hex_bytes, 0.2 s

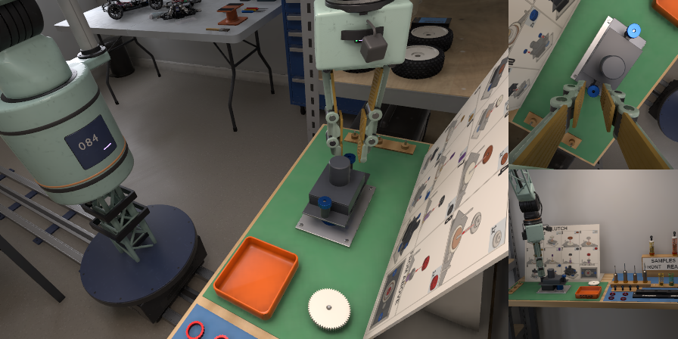R 117 373 468, -2 100 -3, -99 -1 11, 29. Camera 475, -10 65 76, 99 15 0

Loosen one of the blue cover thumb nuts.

7FA7FB7E87F17F1BB7D64
